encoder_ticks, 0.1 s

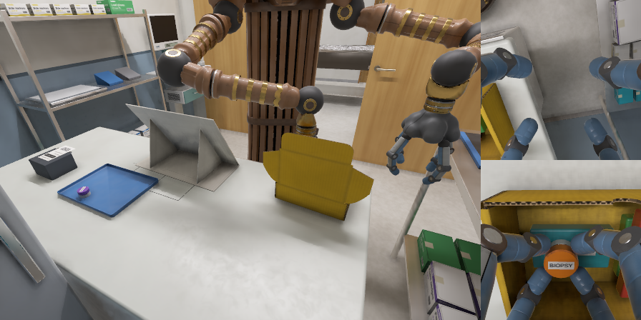R joints 20 75 -104 103 72 -80 67, 565 58 49, 0 1 -100, 94 33 0, 38, tips 0 -29 177, 29 0 178, 0 29 178, -29 0 177. L joints 69 79 -97 113 77 -87 -33, 604 375 139, 0 0 -100, -21 98 0, 89, tips 0 54 179, 55 0 179, 0 -54 179, -55 0 179. Torso joints 376. Base. Camera 1256 -55 549, -85 -11 -52, -11 99 -4
2271,2899,865,3219,2863,1138,2813,38,0,-29,177,29,0,178,0,29,178,-29,0,177,2831,2946,939,3328,2919,1054,1671,89,0,54,179,55,0,179,0,-54,179,-55,0,179,376,0,0,2048

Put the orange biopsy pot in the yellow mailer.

2272,2899,865,3220,2863,1138,2813,57,0,-37,178,38,0,179,0,39,179,-38,0,178,2831,2946,939,3328,2919,1054,1671,89,0,54,179,55,0,179,0,-54,179,-55,0,179,376,0,0,2048
